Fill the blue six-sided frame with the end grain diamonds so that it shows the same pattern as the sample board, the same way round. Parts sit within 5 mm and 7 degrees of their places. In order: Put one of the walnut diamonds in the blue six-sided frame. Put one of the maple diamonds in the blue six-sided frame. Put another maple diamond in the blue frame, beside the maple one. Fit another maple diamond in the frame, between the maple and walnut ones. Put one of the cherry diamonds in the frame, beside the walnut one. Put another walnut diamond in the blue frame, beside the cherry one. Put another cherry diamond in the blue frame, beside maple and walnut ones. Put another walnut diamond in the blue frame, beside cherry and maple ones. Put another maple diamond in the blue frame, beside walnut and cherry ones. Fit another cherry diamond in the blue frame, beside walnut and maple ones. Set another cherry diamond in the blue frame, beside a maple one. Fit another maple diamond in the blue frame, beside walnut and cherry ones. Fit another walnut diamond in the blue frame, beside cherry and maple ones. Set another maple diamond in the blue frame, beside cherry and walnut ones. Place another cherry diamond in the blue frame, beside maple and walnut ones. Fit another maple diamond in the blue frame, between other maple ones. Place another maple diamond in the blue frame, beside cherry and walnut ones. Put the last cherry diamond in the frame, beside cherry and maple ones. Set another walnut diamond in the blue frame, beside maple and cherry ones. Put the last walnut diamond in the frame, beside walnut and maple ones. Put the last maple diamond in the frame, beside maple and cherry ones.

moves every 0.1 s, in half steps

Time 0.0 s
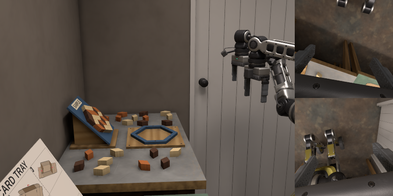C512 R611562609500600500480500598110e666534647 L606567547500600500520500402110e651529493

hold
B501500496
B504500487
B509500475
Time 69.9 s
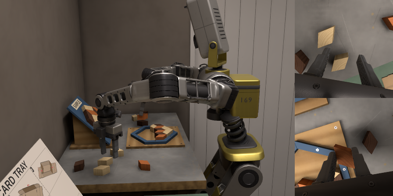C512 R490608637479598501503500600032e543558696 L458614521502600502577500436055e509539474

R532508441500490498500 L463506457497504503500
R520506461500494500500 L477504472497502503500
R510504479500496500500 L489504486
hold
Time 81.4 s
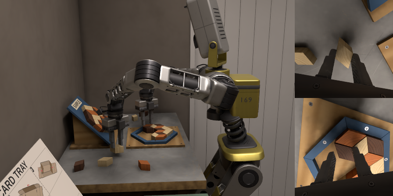C512 R497615621500600500585500552035e528561686 L463618556500600499573500568032e498532500

R465482535504492501500 L509452514500512500500
R455490543505492503500 L518462525500518500500
R446494551505492503500 L527476535500526500500
R445496556505492503500 L532486542500532500500
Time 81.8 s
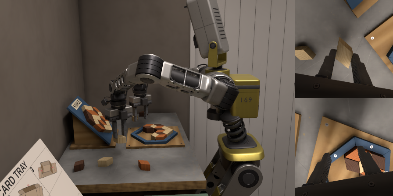C512 R488612629499600503582500557054e530560688 L466609560500600500580501560032e499528501

R443496556505492503500 L536492547500534500500
R443498556505490505500 L538494551500534500500e497490531
R443498556503490505500 L538496551500534498500e498490535
R443498556503492503500 L538496551501534498500
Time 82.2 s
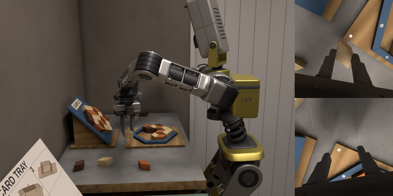C512 R474611643496600506578500563054e531559688 L476607572500600499594501534032e499526508

R443500554505492503500 L538496551502534500500
R442502552505492505500 L538498551500534500500
R443502554505492505500 L541500552500534500500
R443504556505492505500 L540502550500532500500
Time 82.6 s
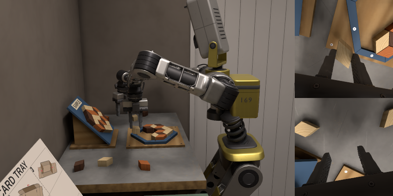C512 R462611656493599509574499568054e529559687 L485606583500600500600500508032e498526517

R443504554503492505500 L538502551500532500500
R443506554503490505500 L538504551500534500500
R443508556505490505500 L538506551500534500500
R445508554505492505500 L538506551502534500500
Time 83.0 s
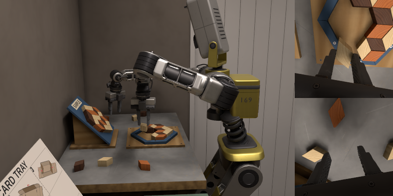C512 R449613669489599511568499573054e524559683 L494607594500600500598500482032e498528527

R444508552503492505500 L536506549502534500500
R449508547503492505500 L533506544500532500500
R458508539503494505500 L529508536500528500500
R469506528503494503500 L521506528502522500500
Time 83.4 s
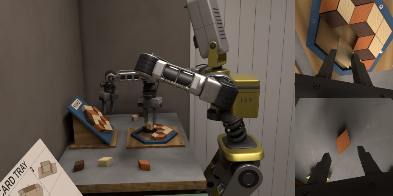C512 R439614678486598512565500576054e518560676 L501609603500600500592500461032e498530536

R479504517502496501500 L512504518502514500500
R488502509 L506502509500508500500
hold
R500500500500500502500
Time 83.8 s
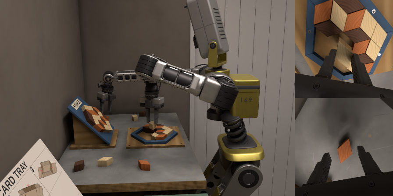C512 R435615682485598513563500578054e516560673 L503609606500600500588500452032e499531538

R500500500
hold
R500502500 L500504498
R500506500 L499512496
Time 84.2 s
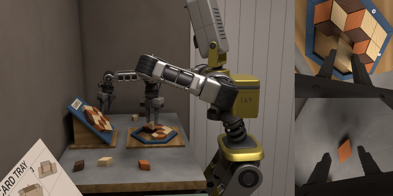C512 R435615682484598513563500578054e517560674 L503609606500600500588500452032e498531538

R498512500 L499520496
R498518500 L500526498
R500524500 L502528501500502500500
R502526501 L505526505e501508512
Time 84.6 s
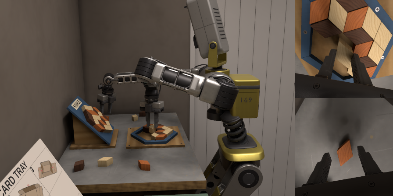C512 R435618682484598513563500578054e516562673 L503614606500600500588500452032e498534539

R500520500 L510522506e503502512
R500512500 L512514506
R500508500 L509508504
R500504500
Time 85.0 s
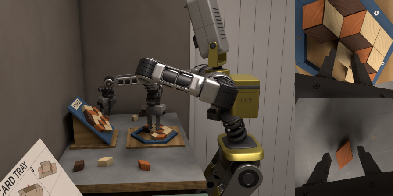C512 R435622682484598513563500578054e516563673 L505619607500600500587500451032e498535541

R500502500500498500500
R500500498
L500500500
hold
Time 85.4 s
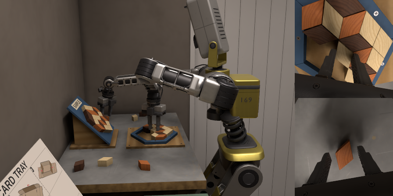C512 R435622682484598513562500578054e516563673 L505619607500600500587500451032e498535541

R500500500500500500475 L500500500500500500510
L500500500500500500503
hold
hold
R500498500
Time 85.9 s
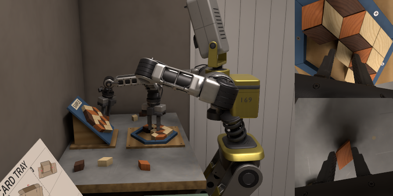C512 R435622682484598513562500578032e516563673 L505619607500600500587500451035e498535541

R500490500 L500494498
R500480500 L497484497
R502466500500502500500 L491476488500500498500
R505452497500506500500 L485472479500500498519
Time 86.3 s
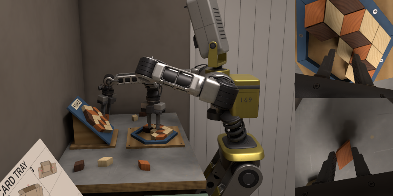C512 R435618682484598513563500578032e516561674 L504616606500600500587500451035e498533539

R513448487500516500500 L475478465500502500500
R523456474500526500500 L468486452
R534470461500532500500 L460492442500502500500
R546482448500534500500 L456494434
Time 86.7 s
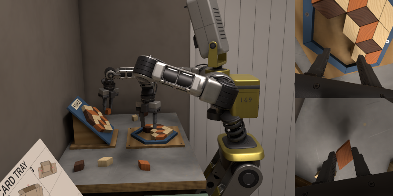C512 R440609676486598516575500566032e520557678 L497612596500600500587500450054e496531528

R554490440500534500500 L456496432500502500500
R560494433500534498500 L454498433
R562496430500534498500e511494512 L454500433498502500500
R562496430498536499500e506492509 L454500433
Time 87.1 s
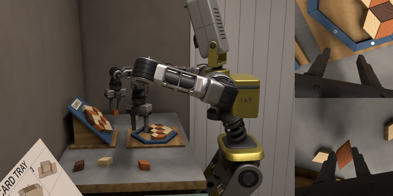C512 R451607664490598519588500547032e523556682 L488611583500600501586500449054e496532513

R564498430498536499500 L454500433500502500500
R562498430500534498500 L453500431500502500500
R561500428500534498500 L454502433500502500500e511502450
R561502428500534498500 L454504433498502500500
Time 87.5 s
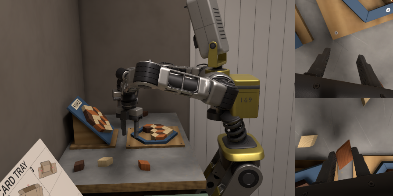C512 R467606646496598521598500518032e523556682 L476612566501600501585500447054e497533501

R561502428500536500500 L454504433498502500500
R561504428498536500500e484494483 L454506433500502500500
R563506428498534499500e481486482 L454508433500502500500
R561506428500534498500e480480476 L454508433e504506483
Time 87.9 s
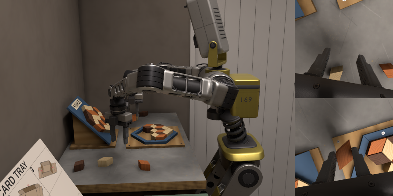C512 R480607630501598521600500492032e520555678 L466613551501600500584500446054e500535491

R560508431500536498500e477480472 L456508434500502500500e511516469
R559508435500536500500e479492470 L457508438500504502500e509522469
R550506443500534500500 L463508445
R539506456500534498500 L472506457
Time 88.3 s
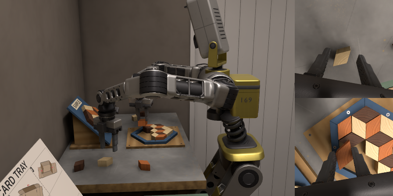C512 R492608617506598521595500469032e515553672 L457615539500600500583500444054e502539485

R526504469498528499500 L481504472
R516502482498520500500 L488504482
R508502492500510500500 L494502493
L498500499500502500500
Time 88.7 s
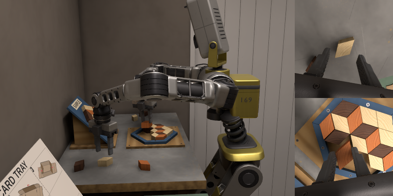C512 R497609611510598518587500452032e513554670 L453615533500600500583500444054e502540484

hold
hold
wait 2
R500506500 L502504501
R500516500499498502500 L502508501
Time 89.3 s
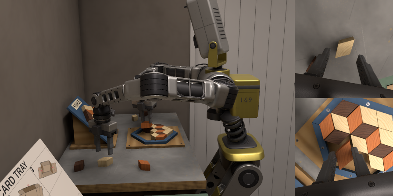C512 R497609611511598518587500451032e513554670 L453615533500600500583500443054e502540484

R500524502 L502516501498502500500
R500526502 L500522502
R502526501 L500524502
R507524503 L500522500
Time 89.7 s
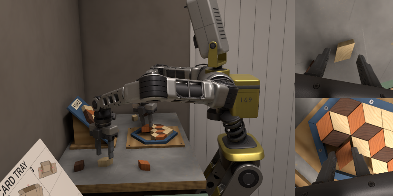C512 R497615611510598518588500452032e514557670 L453619533500600499582500443054e501542485

R509518504 L500518500
R510510506 L500510500
R507504504 L500504500
hold
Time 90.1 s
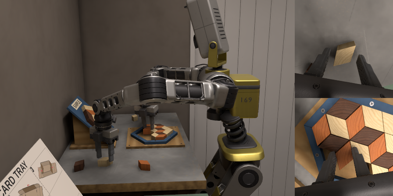C512 R499618612509598518588500452032e515558672 L453623533500600499582500443054e501543485

hold
hold
R500500500500500500510 L500500500500500500475
R500500500500500500503
hold
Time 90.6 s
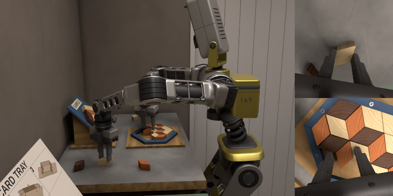C512 R499618612509598518588500452034e515558672 L453623533500600499582500443031e501543485

hold
R498496500 L500496500
R499490502 L500488500
R498480509498502500500 L500472500
